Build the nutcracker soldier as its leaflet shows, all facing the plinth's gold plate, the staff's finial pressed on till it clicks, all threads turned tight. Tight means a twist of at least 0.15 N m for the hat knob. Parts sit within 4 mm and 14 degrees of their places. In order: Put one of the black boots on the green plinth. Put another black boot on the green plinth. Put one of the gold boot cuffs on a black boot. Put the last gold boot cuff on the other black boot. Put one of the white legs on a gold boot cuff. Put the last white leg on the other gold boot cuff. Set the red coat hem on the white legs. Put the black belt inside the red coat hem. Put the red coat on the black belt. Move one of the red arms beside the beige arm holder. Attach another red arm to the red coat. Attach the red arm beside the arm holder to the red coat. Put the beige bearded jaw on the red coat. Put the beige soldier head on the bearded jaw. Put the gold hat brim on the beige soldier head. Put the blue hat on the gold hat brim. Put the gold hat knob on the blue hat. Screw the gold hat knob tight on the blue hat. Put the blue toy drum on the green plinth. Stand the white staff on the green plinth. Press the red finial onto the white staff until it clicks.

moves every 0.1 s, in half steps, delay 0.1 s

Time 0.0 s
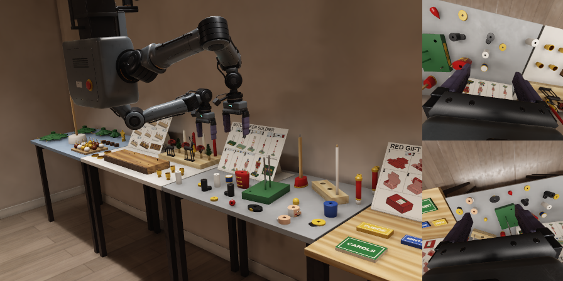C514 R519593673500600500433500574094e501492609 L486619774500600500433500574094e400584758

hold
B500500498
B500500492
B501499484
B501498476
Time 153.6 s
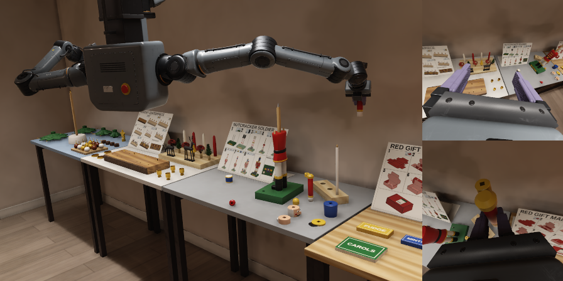C514 R650571686532564570591500458022e546512643 L362528838582548532537500407094e278532754

R500478500e500476500 L500478500e499474497
R500484500e500484500 L500484500e500484500
R500490500 L500490500e501492498
hold
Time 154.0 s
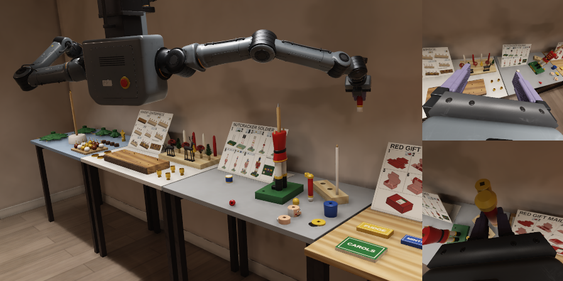C514 R650567686532564570591500458022e546506643 L362524838582548532537500407094e278526753

hold
hold
hold
R486496507500502500500
R468494512500504500500
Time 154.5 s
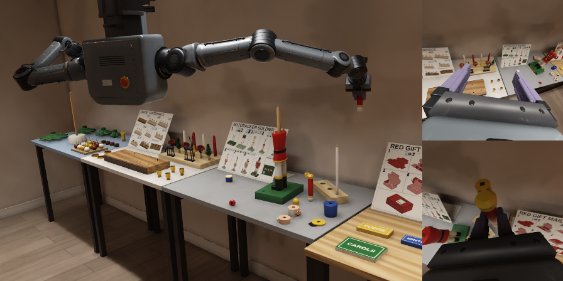C514 R650567686532564569591500458022e546506643 L362524838582548532537500407094e278526753

R447502509500508500500
R427518506500510500500
R411532503500510500500
R404542502499508502500
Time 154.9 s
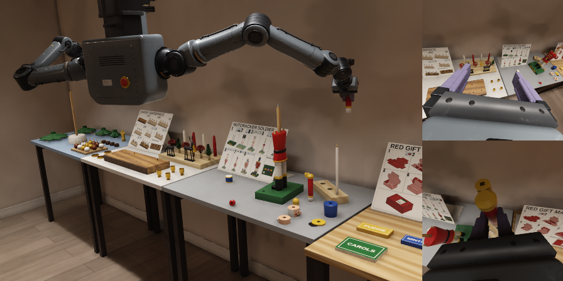C514 R636569688538564567588499452022e540491638 L362524838582548532537500407094e278526753

R404546507499508502500
R405550509499508502500
R407552510501506503500
R410554509502506501500
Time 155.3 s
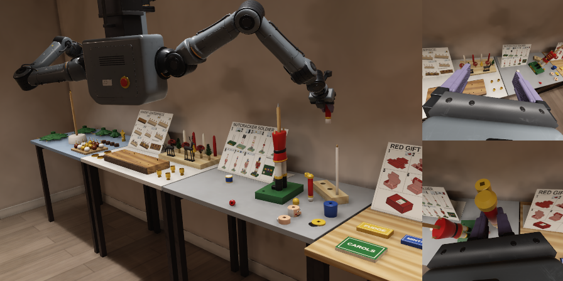C514 R615579689542565564584500446022e534480636 L362524838582548532537500407094e278526753

R411554512500506500500
R411556512500506500500
R415558513500506500500
R414560515499506502500
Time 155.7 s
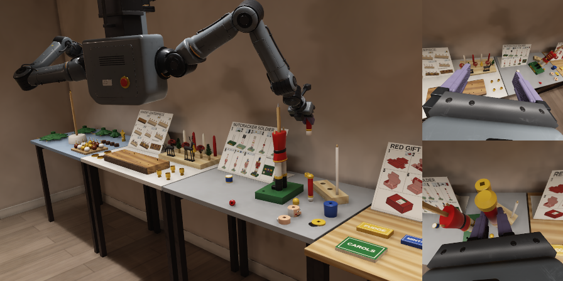C514 R595592691545564562581500442022e533479635 L362524838582548532537500407094e278526753

R416560521499508502500
R420562525500508500500
R427560528500506500500
R439554531502506501500
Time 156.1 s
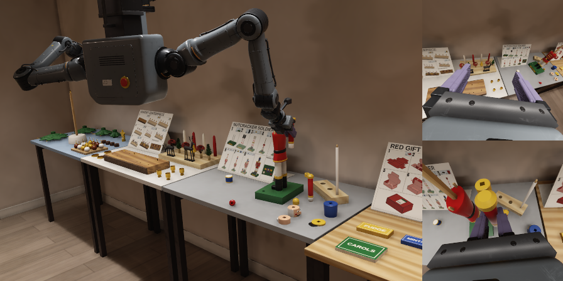C514 R577605696548565559578500437022e536486634 L362524838582548532537500407094e278526753

R457540526502506501500
R474526519
R490512508
hold
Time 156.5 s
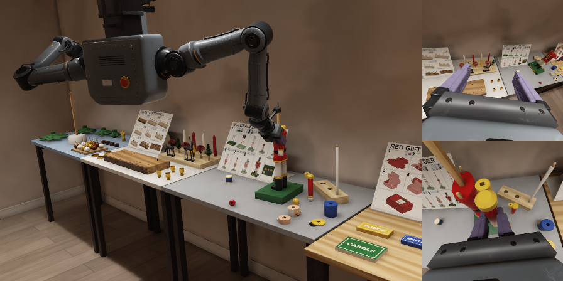C514 R569613701550564558576501435022e539497633 L362524838582548532537500407094e278526753

hold
hold
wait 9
R492500516502504496500
R484502534504506495500
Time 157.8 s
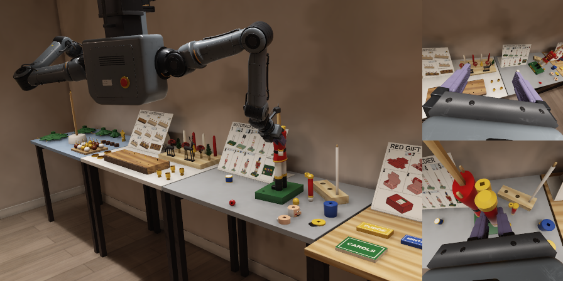C514 R569613701550564558576501435022e540498633 L362524838582548532537500407094e278526753

R477504551507508494500
R474506556508510493500
R478508547507508494500
R486510531505506498500
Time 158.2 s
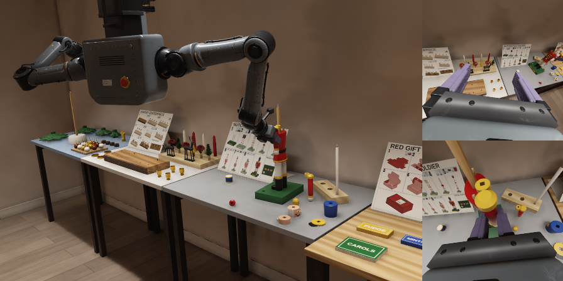C514 R565614709555560558572500431022e542508633 L362524838582548532537500407094e278526753

R493512515
R498516504501500498500
R500516500
R500512500
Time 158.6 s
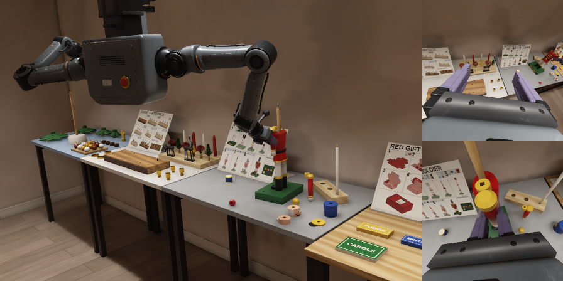C514 R562617715558557558570501429022e542516634 L362524838582548532537500407094e278526753

hold
hold
hold
R501504498
